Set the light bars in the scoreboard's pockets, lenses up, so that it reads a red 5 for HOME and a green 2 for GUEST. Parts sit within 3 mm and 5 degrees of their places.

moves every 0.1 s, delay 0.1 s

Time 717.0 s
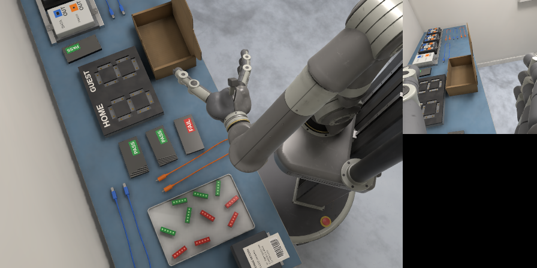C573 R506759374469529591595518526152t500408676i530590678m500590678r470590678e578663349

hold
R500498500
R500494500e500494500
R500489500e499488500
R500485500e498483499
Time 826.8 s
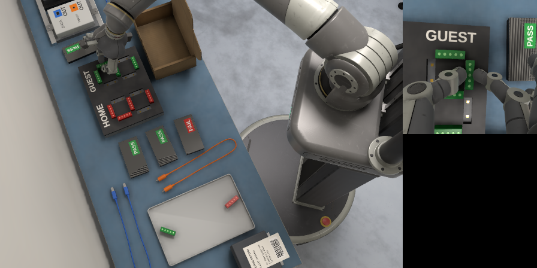C573 R415827413462592488460495591009t500483675i530596676m500515678r470606671e509692414

Rt500504499m500494498r500501499
R500500500t500501500m500499500r500501500
Rt500498500m500501500r500501500
Rt500497500m500503500
Rt500496500m500504500
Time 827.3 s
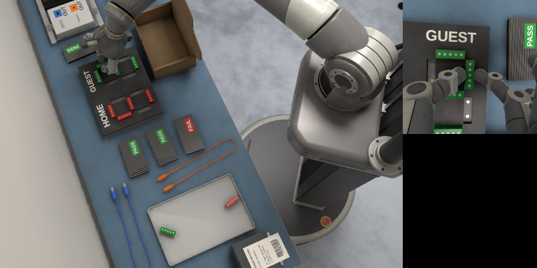C573 R415827413462592488460495591013t500481676i530596676m500517678r470607671e509692414

R500499500
R500496500i500512494r500508494
R500492499i500517491r500507495
R502485496t500499500i500520487m500501500r500514490
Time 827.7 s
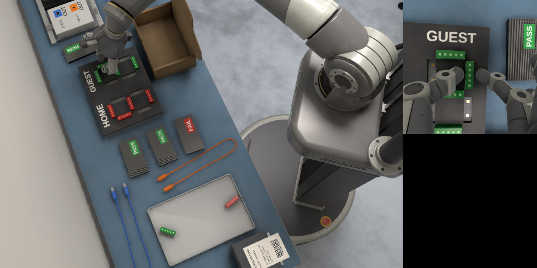C573 R415825413462592488460495592019t500478676i530606671m500520678r470608671e510691414

R504479491500501500500i500514490r500512491
R509480479500503500500t500499500i500512490r500509493
R514485466500504500500i500508493r500505496
R518490457500505499500r500505496
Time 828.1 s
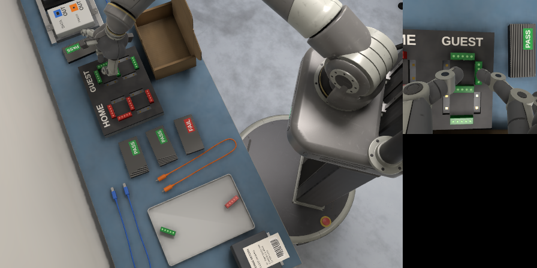C573 R419817404461592490464495593020t500477676i530622659m500521678r470617664e509679408

R520494453500506499500i500503498r500505496
R520498451500506500500r500505496
R520500451500506500500r500505496
R520500451500507499500
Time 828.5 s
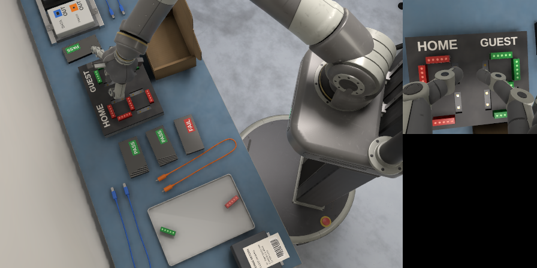C573 R427816386460592493471495596020t500477676i530625656m500521678r470621660e506669395

R520500451501507499500
R520501451501507499500
R521501451500508499500
R521501451500508500500
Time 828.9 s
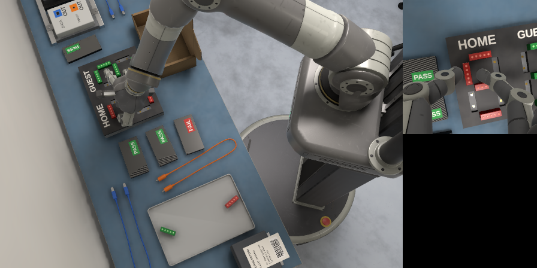C573 R437816361461592498484495599020t500477676i530625657m500521678r470625657e501661366

R520501451500508500500
R520501451501508499500
R520502451501508499500
R520501451500508500500e514500434
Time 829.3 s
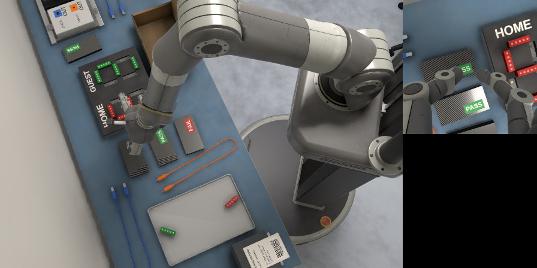C573 R446817340461592503497495600020t500477676i530625657m500521678r470625657e503659340

R521501452500508500500e519501434
R520501453501508500500e522503438
R519502454501507500500
R518502456500506500500
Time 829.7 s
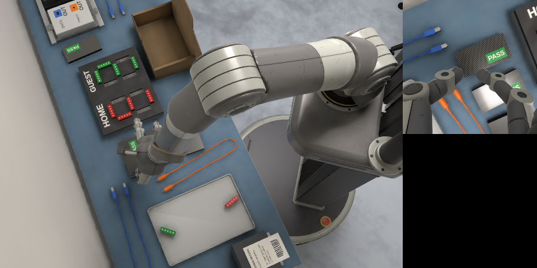C573 R455817319462592508509495599020t500477676i530625657m500521678r470625657e512659313

R517502459500506499500
R516501460501506499500
R516502461501506500500
R517503461500505500500
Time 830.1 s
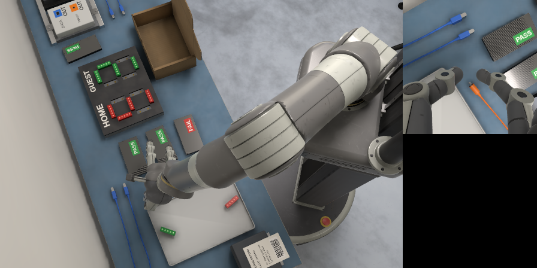C573 R463818301463592512518495598020t500477676i530625657m500521678r470625657e529664289

R517503460500505500500e550521453
R517504458500505500500e553525456
R518508458501505501500e547528464
R517512461501505501500e541530471
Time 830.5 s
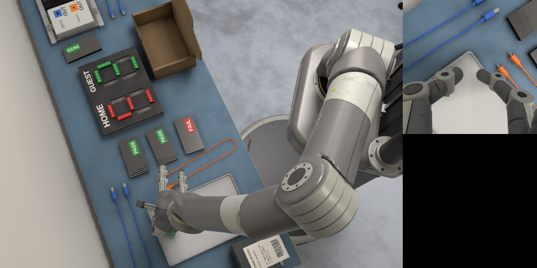C573 R471820283464592515526495596020t500477676i530625657m500521678r470625657e550675271

R512516472500503500500e529529479
R507519483500502500500e513524488
R503515493500501500500e504516494
R501507498
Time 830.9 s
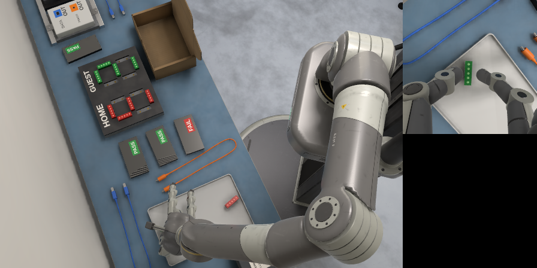C573 R474827274465592517530494595020t500477676i530625657m500521678r470625657e559685264

hold
hold
R500501501
R500504501
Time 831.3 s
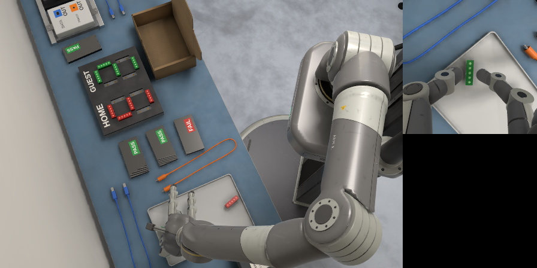C573 R474828274465592516530495595020t500477676i530625657m500521678r470625657e559686264

R501507501
R501510501499500500500
R500510501
R499509501
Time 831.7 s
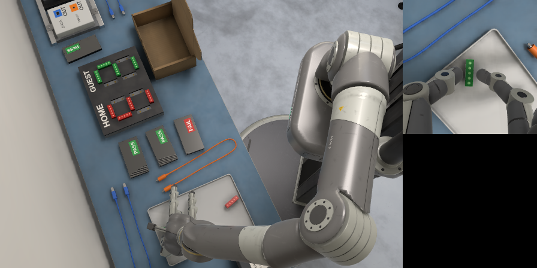C573 R475831275465592516530495595020t500477676i530625657m500521678r470625657e557687264

R500508500
hold
hold
hold
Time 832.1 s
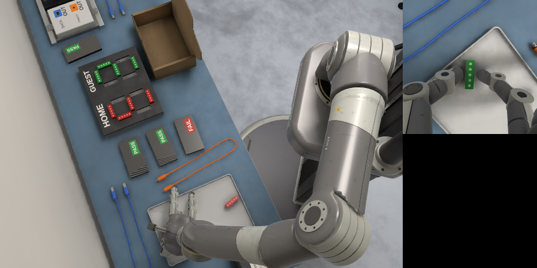C573 R474834275465592516530495595020t500477676i530625657m500521678r470625657e556689264

hold
R500500500t500505500m500494500
hold
Rt500505500m500494500
Rt500505500m500494500
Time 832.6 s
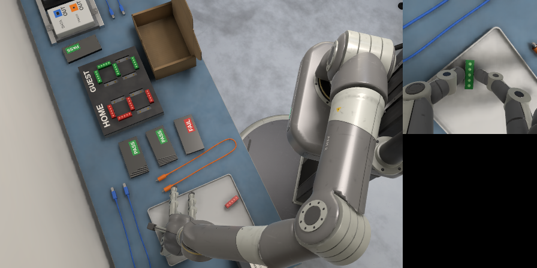C573 R474834275465592516530495595011t500481676i530625657m500516679r470625657e556689264

Rt500502499m500496498
Rt500504498i500498502m500492496r500497503
Rt500507497i500493506m500488495r500493506
Rt500508497i500491508m500488495r500493506
R500498500i500491507r500492506
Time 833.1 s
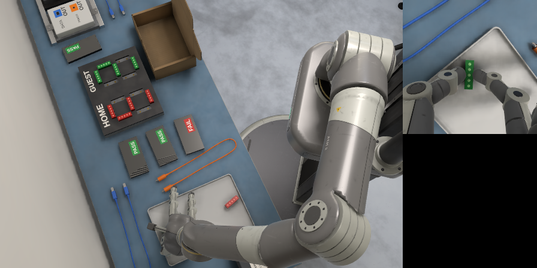C573 R474834275465592516530495595009t500482676i530622659m500514678r470622659e556689264

R500494500t500508497i500492506r500492506
R500488502i500493505r500492506
R499481505r500492505
R496478514500498500500r500492505
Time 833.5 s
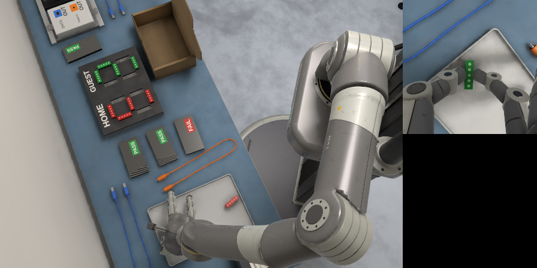C573 R474830275465592515530495595009t500482676i530608671m500514678r470611668e556685265

R493480527500496500500i500501499r500493504
R490484538500495499500r500493504
R488489544500495499500
R487492545500494500500r500495502
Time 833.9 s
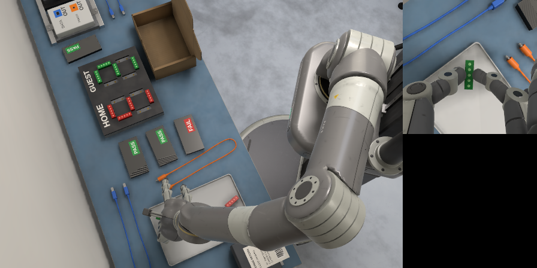C573 R471822288464592513524495597009t500482676i530604673m500514678r470602673e541670277

R488494544500494500500
R488495543500494499500r500496501
R488496544500493499500r500496502e460486551
R488497545500492500500e464488554
